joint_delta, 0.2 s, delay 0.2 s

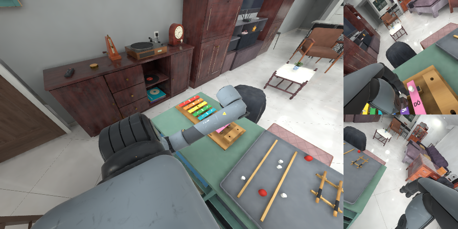R joints -31 69 75 126 94 -99 12, 336 -502 364, 0 0 -100, 100 0 0, 96, tips 17 -13 122, 29 106 123, 6 107 125, -18 107 121. L joints 14 18 -3 115 3 -95 28, 563 312 101, -1 0 -100, -94 -33 1, 5, tips 16 -35 124, 24 -58 125, 6 -56 124, -14 -43 56. Torso joints 600. Base. Head 62 46. Camera 88 71 576, 33 61 -72, 88 -47 0

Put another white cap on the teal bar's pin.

Rt500500500 L505570614422641568361495t502490497i499507498m500504498r500500500 B500500500
